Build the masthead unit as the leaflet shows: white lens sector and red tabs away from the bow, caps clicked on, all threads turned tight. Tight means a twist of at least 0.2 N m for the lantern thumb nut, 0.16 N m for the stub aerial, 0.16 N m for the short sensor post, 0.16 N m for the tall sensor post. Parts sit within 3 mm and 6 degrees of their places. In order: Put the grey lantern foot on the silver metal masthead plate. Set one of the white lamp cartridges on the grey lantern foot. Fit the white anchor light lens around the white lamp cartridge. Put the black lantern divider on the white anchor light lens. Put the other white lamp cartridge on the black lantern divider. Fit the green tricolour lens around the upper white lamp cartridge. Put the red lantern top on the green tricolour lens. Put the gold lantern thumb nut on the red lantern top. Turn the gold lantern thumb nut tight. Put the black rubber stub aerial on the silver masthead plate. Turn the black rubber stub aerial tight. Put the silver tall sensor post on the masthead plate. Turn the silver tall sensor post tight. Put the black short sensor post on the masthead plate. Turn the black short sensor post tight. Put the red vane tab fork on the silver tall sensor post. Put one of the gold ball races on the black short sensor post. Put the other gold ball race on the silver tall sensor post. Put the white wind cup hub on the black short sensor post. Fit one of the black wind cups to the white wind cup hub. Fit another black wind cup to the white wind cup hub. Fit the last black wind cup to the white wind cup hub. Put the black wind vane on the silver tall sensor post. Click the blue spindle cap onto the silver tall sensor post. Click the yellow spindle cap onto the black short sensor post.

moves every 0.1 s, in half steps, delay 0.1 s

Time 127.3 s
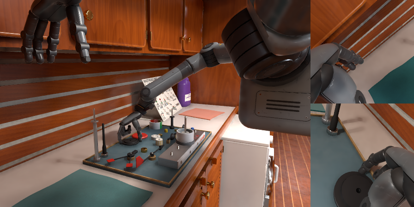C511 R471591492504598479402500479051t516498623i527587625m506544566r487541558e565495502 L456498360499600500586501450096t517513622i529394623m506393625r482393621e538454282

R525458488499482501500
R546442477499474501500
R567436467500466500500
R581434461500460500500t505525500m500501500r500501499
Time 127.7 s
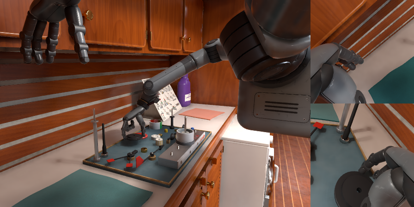C511 R478583488507598480406499465051t515499623i527588625m506544563r487542557e570490505 L455498361500600500586500450096t517513622i529394623m506393625r482393621e538455282

R585434459500458500500e567462516
R585434459500456500500e561460511
R583434458499456499500e557464507
R583436458499458499500
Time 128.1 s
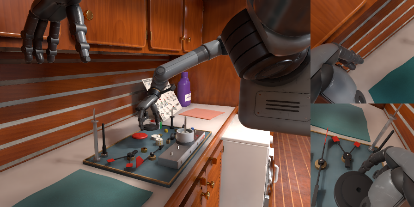C511 R496569480511598484421499438051t517499623i527588625m506545563r486543556e584482508 L455498361500600500586500450096t517513622i529394623m506393625r482393621e538454282

R585434456499456499500
R578438461500460497500
R568446465500466497500
R556462473499472499500
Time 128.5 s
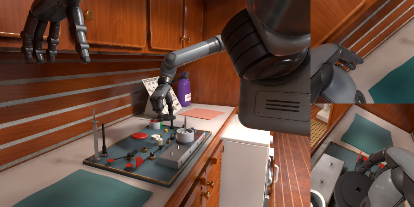C511 R513556471516598488442499418051t517499623i527588625m506545563r486543556e596476509 L456498361500600500586500450096t517513622i529394623m506393625r482393621e538454282

R540476480499478499500
R522488488
R507496496500496497500
hold
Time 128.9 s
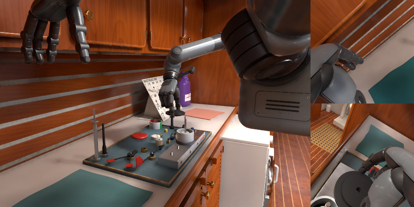C511 R520551468517598490453499412051t517499623i527588625m506545563r486543556e602474508 L455498361500600500586500450096t517513622i529394623m506393625r482393621e538454282

hold
R519498506e514492497
R537498513e535490495
R546498515e542492493
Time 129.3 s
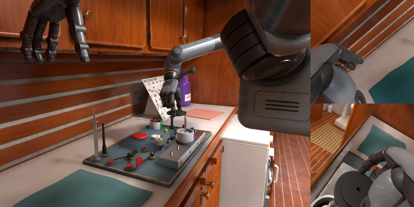C511 R523551469518598490454500411051t517499623i527588625m506545563r486543556e603474508 L455498361500600500586500450096t517513622i529394623m506393625r482393621e538454282

R544502514
R531506510
R519510506
R509508503
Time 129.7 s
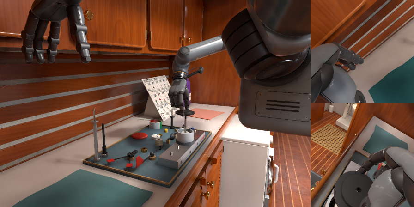C511 R531552471518598490454499411051t517499623i527588625m506545563r486543556e611473506 L456498361499600500586501450096t517513622i529394623m506393625r482393621e538454282

hold
hold
hold
R500500500
R500502500
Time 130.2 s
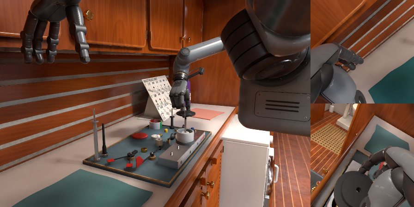C511 R531553471518598490454499411051t517499623i527588625m506545563r486543556e612473506 L455498361500600500586500450096t517513622i529394623m506393625r482393621e538454282

R500506500
R500508500
R500510500
R500512500
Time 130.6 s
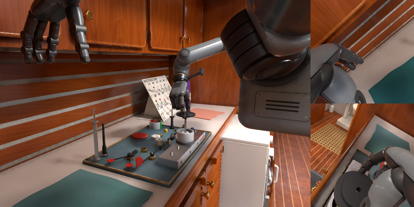C511 R531554471518598490454499411051t517499623i527588625m506545563r486543556e611473507 L455498361500600500586500450096t517513622i529394623m506393625r482393621e538454282

R500508500
R500504500
hold
hold
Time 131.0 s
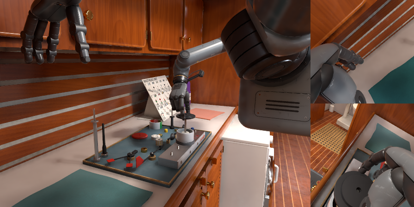C511 R531556471518598490454499411051t517499623i527588625m506545563r486543556e611474507 L455498361500600500586500450096t517513622i529394623m506393625r482393621e538454282

hold
R500518500
R500536500
R500548500
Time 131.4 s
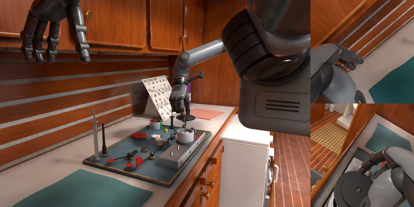C511 R531559471518598490454499411051t517499623i527588625m506545563r486543556e610474507 L455498361500600500586501450096t517513622i529394623m506393625r482393621e538454282

R500550500
R500542500
R501528501
R500514500t504524500i497478498
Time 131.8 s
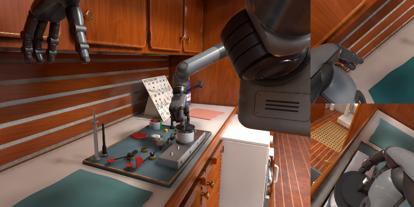C511 R531568471518598490454499411051t517499623i527588625m506545563r486543556e607478508 L455498361500600500586500450096t517513622i529394623m506393625r482393621e538454282

R501504499
hold
hold
hold
R500500500
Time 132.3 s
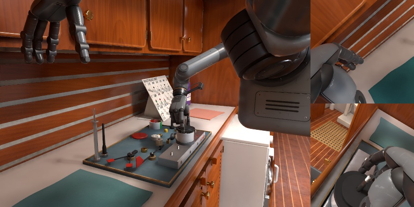C511 R531569471518598490454499411051t517499623i527588625m506545563r486543556e606478509 L455498361500600500586500450096t517513622i529394623m506393625r482393621e538454282

R500502500
R500508500
R500510500
R500510500
hold
